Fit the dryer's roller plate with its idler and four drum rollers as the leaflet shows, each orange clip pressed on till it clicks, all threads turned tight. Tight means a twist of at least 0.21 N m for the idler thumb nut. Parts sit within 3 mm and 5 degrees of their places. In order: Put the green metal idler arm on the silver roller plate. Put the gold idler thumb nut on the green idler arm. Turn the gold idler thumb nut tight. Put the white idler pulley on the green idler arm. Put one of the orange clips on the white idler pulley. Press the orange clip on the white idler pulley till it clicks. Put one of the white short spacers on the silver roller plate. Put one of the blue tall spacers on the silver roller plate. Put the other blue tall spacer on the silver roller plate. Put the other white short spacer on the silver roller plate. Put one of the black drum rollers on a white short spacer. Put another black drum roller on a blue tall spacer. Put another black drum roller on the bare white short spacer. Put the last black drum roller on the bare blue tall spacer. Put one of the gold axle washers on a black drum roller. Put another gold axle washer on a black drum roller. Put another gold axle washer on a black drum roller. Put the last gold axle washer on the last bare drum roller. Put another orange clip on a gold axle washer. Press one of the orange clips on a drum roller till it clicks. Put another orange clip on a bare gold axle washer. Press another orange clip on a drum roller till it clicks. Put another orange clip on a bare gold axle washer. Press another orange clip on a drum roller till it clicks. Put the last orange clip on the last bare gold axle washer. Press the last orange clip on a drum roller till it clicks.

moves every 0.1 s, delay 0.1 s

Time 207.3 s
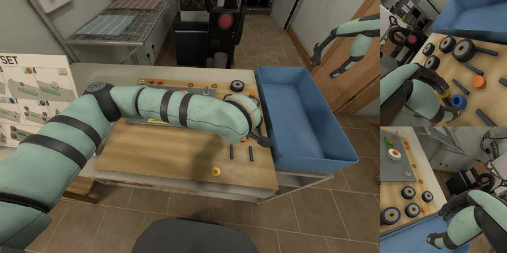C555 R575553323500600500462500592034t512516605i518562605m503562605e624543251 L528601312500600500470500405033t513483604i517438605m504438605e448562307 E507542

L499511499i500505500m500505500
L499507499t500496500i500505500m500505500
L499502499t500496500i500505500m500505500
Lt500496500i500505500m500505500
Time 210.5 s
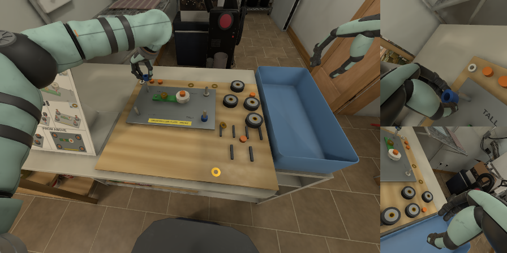C555 R575553322500600500462500592034t512516605i518562605m503562605e625543251 L454587368501600499597499476016t513477604i518447605m504449604e426535306 E507542

hold
hold
hold
L499506497501500500500
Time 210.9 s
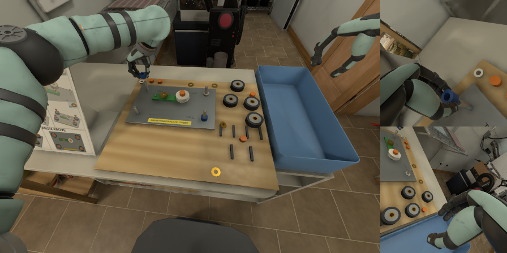C555 R575552322500600500462500592034t512516605i518562605m503562605e625543250 L451587369500600500599500487016t513477604i518447605m504449604e429533306 E507542

L499513496502500500500e501503501
L499511497
L500505498
L499503498
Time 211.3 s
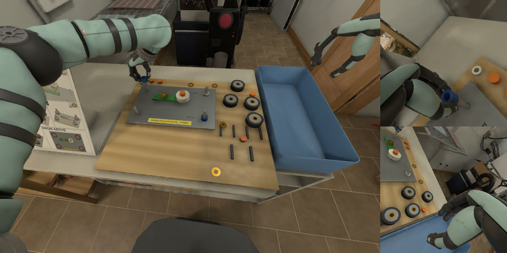C555 R575552322500600500462500592034t512516605i518562605m503562605e625543250 L451591369500600502599501487016t513477604i518447605m504449604e429534306 E507542

L499502498
L499501499
hold
hold
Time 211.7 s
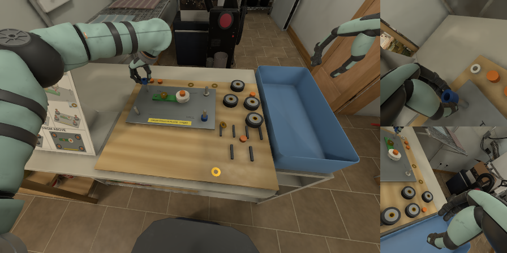C555 R575552322500600500462500592034t512516605i518562605m503562605e625543251 L451593369500600502599500487016t513477604i518447605m504449604e429535307 E507542

hold
L500508498t500490498
L500518498
L499522499
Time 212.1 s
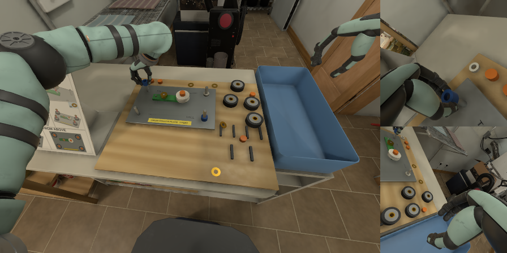C555 R575552322500600500462500592034t512516605i518562605m503562605e625543251 L451596369500600502599500487016t513477604i518447605m504449604e429536307 E507542

L499521499
L499513498
L499505498
L499501498
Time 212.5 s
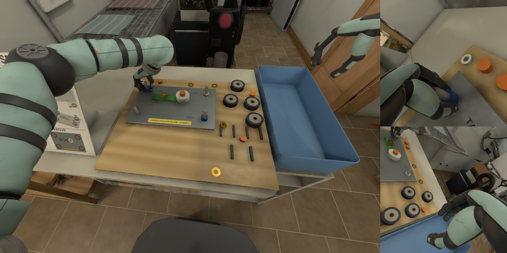C555 R575552322500600500462500592034t512516605i518562605m503562605e625543250 L451604369500600502599500487016t513477605i518447605m504449604e430541307 E507542

hold
hold
Lt501492498i500506499
Lt500497500i500502500m500501500
Lt500501500i500499500m500499500
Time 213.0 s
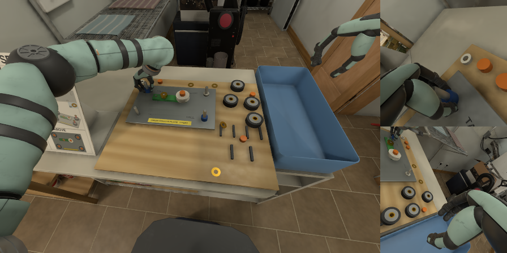C555 R575552322500600500462500592034t512516605i518562605m503562605e625543251 L451604369500600502599500487017t513477605i518446606m504449604e429541308 E507542

Lt500501500m500498500
Lt500502500i500498500m500498500
Lt500502500i500498500m500497500
Lt500506500i500494500m500493501
Lt500510500i500490500m500488501
hold
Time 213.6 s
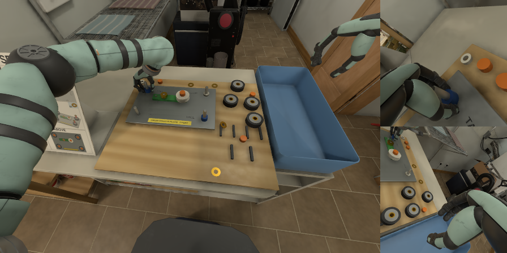C555 R575552322500600500462500592034t512516605i518562605m503562605e625543251 L451604369500600502599500487026t513481605i518442606m503443605e429541307 E507542

Lt500505500m500493500
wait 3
Lt500499500
hold
L499498499
L499496499
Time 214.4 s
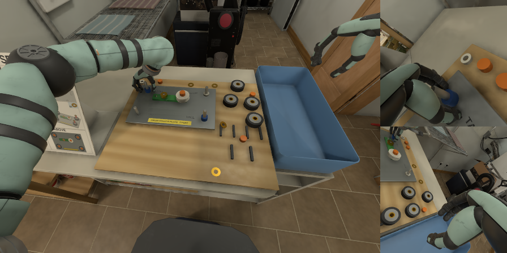C555 R575552322500600500462500592034t512516605i518562605m503562605e625543250 L451604369500600502599500487041t513488605i518434606m503434605e429541307 E507542

L499488499
L499480499
L498470501500502500500
L495464505500505500500
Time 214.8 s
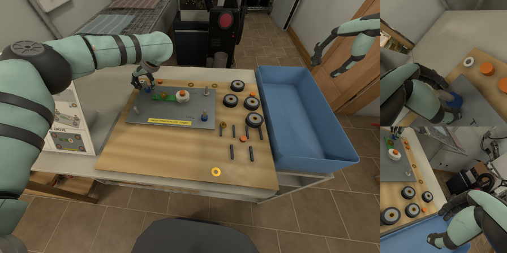C555 R575552322500600500462500592034t512516605i518562605m503562605e625543250 L451600369500600502599500486040t513487605i518434606m503434605e429538307 E507542

L490472516500506500500
L484486526499505500500
L482505530499505500500
L482520529500506500500
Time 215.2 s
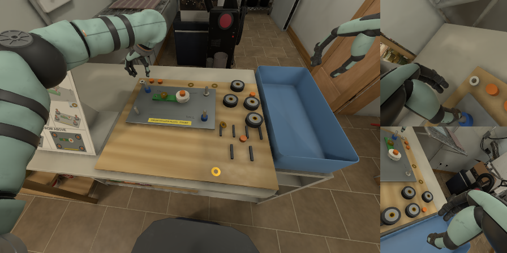C555 R575552322500600500462500592034t512516605i518562605m503562605e625543251 L447588376500600501598500479040t513487605i518434606m503434605e431536307 E507542

L485520523501506501500
L490513514501506501500
L494506505
hold
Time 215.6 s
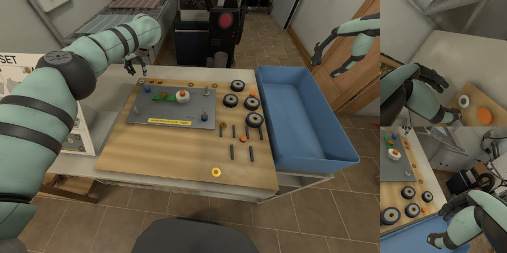C555 R575552322500600500462500592034t512516605i518562605m503562605e625543250 L441596387500600499596500471040t513487605i518434606m503434605e439545308 E507542

L499499498
hold
hold
hold
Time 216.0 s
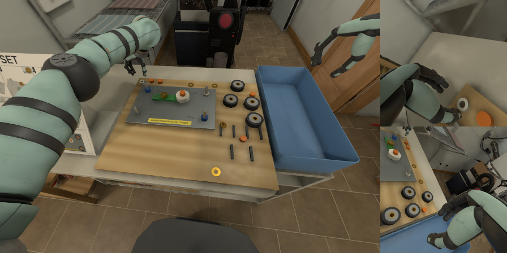C555 R575552322500600500462500592034t512516605i518562605m503562605e625543250 L441597388500600500595500470040t513487605i518434606m503434605e440546309 E507542

hold
L499499496
hold
L499499496
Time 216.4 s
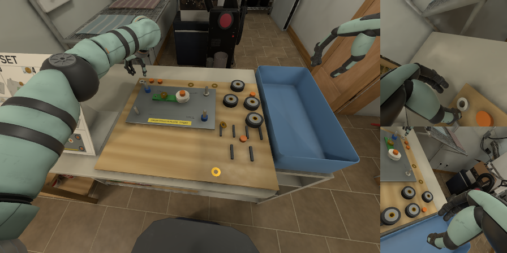C555 R575552322500600500462500592034t512516605i518562605m503562605e625543250 L441597388500600500595501470040t513487605i518434606m503434605e439546308 E507542

hold
L499498497
hold
L500503497t500494500i500506500m500505500
L500513497
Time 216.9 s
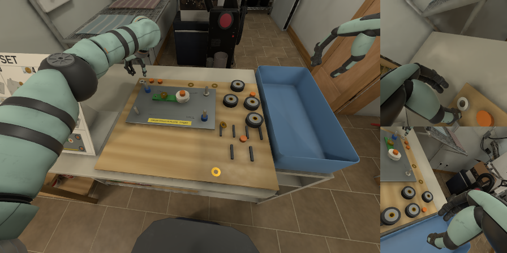C555 R575552322500600500462500592034t512516605i518562605m503562605e625543250 L441597387500600500595500470040t513487605i518434606m503434605e438545308 E507542

L499518498i500506500m500505500
L499517498t500495500i500506500m500505500
L500514497t500495500i500506500m500505500
L499508497t500495500i500507500m500505500
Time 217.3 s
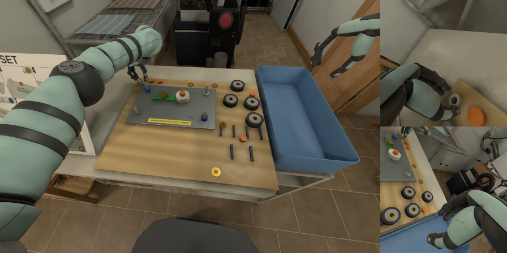C555 R575552322500600500462500592034t512516605i518562605m503562605e625543250 L441604387500600500595500470028t513481605i518441606m503440605e440550308 E507542

L499504497t500494500i500507500m500505500
L499501497t500495500i500507500m500505500
Lt500500499i500502499m500505500
Lt500500499m500503500
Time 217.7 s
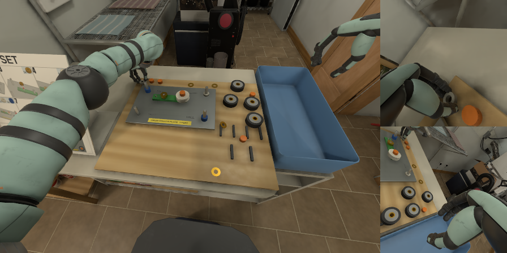C555 R575552322500600500462500592034t512516605i518562605m503562605e625543251 L441607388500600500595501470018t513477605i518447606m503446605e441552309 E507542

Lt500492498i499507498m500501499
Lt501487498i499509498m500501499
Lt501484496i499510497m500502498
L499495497m500503499
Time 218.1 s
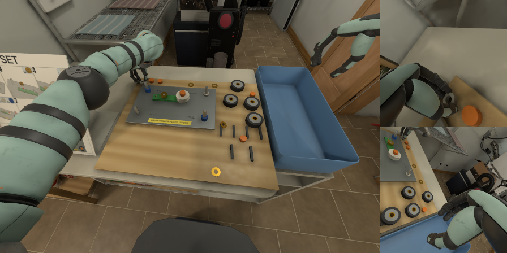C555 R575552322500600500462500592034t512516605i518562605m503562605e625543251 L441607388500600500595501470017t513477605i518448606m503447605e442552309 E507542

L499488497
L501477495500504499500t502487497m500504499
L504466490500510500500
L510464480500514500500e464469495
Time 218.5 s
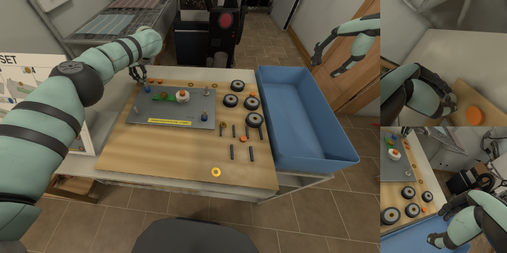C555 R575552322500600500462500592034t512516605i518562605m503562605e625543250 L442602387500600500595500467016t512476605i518448606m503446605e438548308 E507542

L518469466500515499500
L520477456499515499500
L518485450499515500500
L513491446499515500500
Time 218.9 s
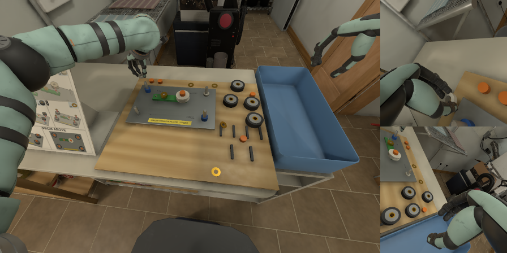C555 R575552322500600500462500592034t512516605i518562605m503562605e625543251 L449590374500600501585501447016t513476605i518449606m503447605e420535305 E507542

L506495445498515500500
L498498445498515500500
L492500447498514499500
L490502456498514500500
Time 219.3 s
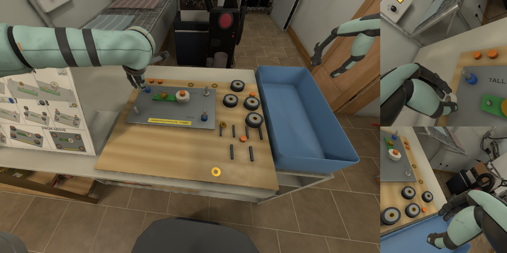C555 R575552322500600500462500592034t512516605i518562605m503562605e625543251 L451588351499600502570502429016t513476605i518449606m503447605e404528296 E507542

L491503469498515500500
L494502482498512500500
hold
L499499498
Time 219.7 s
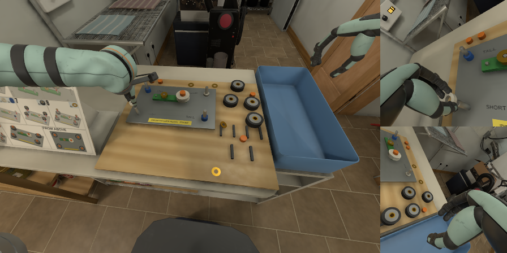C555 R575552323500600500462500592034t512516605i518562605m503562605e625543251 L448589337500600501554501416016t513476605i518449606m503447605e393528289 E507542

hold
hold
hold
hold
L500499501
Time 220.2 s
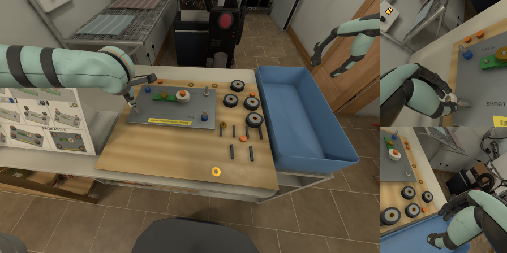C555 R575552322500600500462500592034t512516605i518562605m503562605e625543251 L448589337500600500554500416016t513476605i518449606m503447605e393528288 E507542

hold
hold
hold
L500506500t500487496m501504498
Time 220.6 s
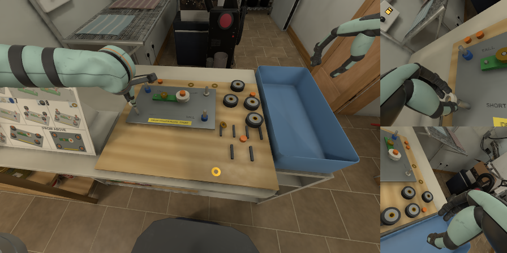C555 R575552322500600500462500592034t512516605i518562605m503562605e625543251 L448589337500600500554500416016t513476605i518449606m503447605e393528288 E507542

L500512501
L500510500
L500506499
L500504499
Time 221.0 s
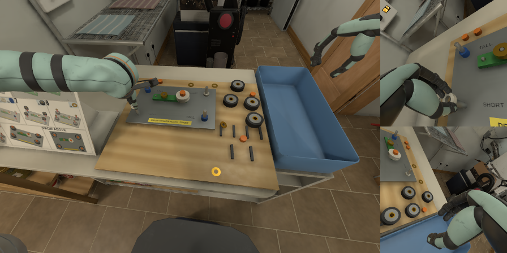C555 R575552322500600500462500592034t512516605i518562605m503562605e625543251 L448594338500600500554500416016t512476605i518449606m504447605e393530290 E507542

L500502499
hold
L499499499
L499499499t503487496
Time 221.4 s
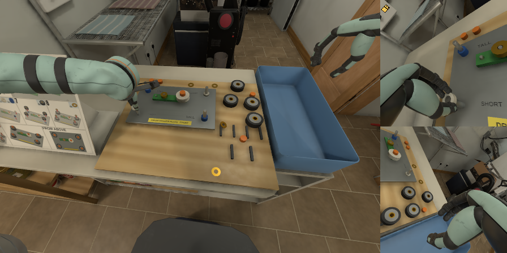C555 R575552322500600500462500592034t512516605i518562605m503562605e625543251 L448595338500600500553500416016t511476605i518449606m504447605e394531290 E507542

hold
L500500499
L500507499
L499514499
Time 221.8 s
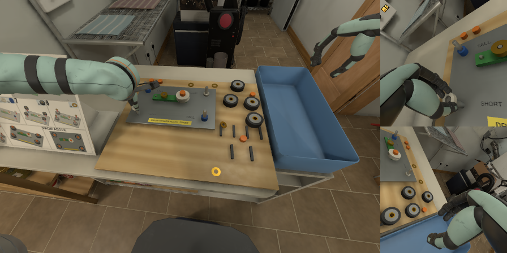C555 R575552322500600500462500592034t512516605i518562605m503562605e625543251 L448596338500600500554500416016t513476605i518449606m504447605e394531290 E507542

L499517499
L500516499
L500511499
L500505499
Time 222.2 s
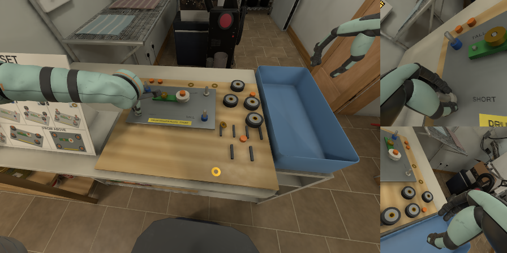C555 R575552322500600500462500592034t512516605i518562605m503562605e625543251 L448603338500600500554500416016t513476605i518449606m504447605e394535291 E507542

hold
hold
hold
Lt501490497i500507498m500503499
Lt500497500i500502500m500501500
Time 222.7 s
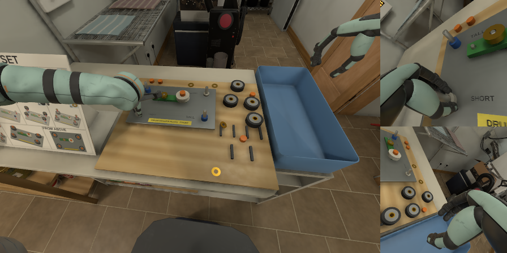C555 R575552323500600500462500592034t512516605i518562605m503562605e625543251 L448604338500600500554500416016t513476605i518449606m504447605e394536292 E507542

Lt500501500i500499500m500499500
Lt500501500i500498500
Lt500501500i500498500m500498500
Lt500502500i500497500m500497500
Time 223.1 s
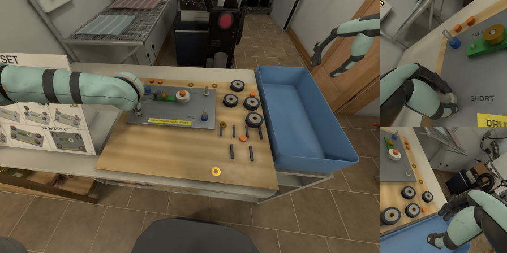C555 R575552323500600500462500592034t512516605i518562605m503562605e625543251 L448604338500600500554500416019t512478605i518448606m504446605e394536292 E507542

Lt500506500i500492500m500494500
Lt501512499i499484499m500489500
Lt501519499i499477498m500485500
Lt501525498i499472497m500482500
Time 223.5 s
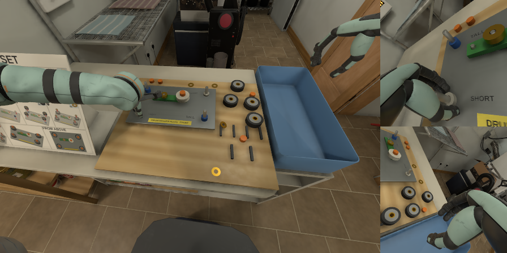C555 R575552323500600500462500592034t512516605i518562605m503562605e625543251 L448604338500600500554500416034t513485604i518438605m504438605e394536292 E507542

Lt500524498i499474497m500482500
Lt499509500i500491500m500483500
Lt499500501i501502502m500486500
Lt500495501i501507502m500491499
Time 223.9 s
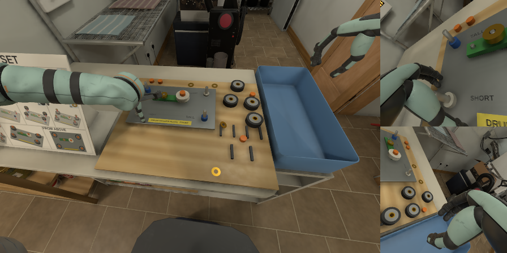C555 R575552322500600500462500592034t512516605i518562605m503562605e625543251 L448604338500600500554500416079t513507603i517412603m504418605e394536292 E507542

hold
L499498499m500499500
L499495499m500503500
L500487499m500507501
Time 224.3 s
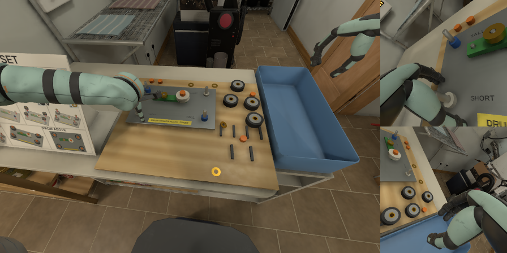C555 R575552322500600500462500592034t512516605i518562605m503562605e625543251 L448604338500600500554500416075t513503604i518418605m504411604e394536292 E507542

L502477499
L509468501500502500500
L519463502500504500500m500502500
L533468504500505500500
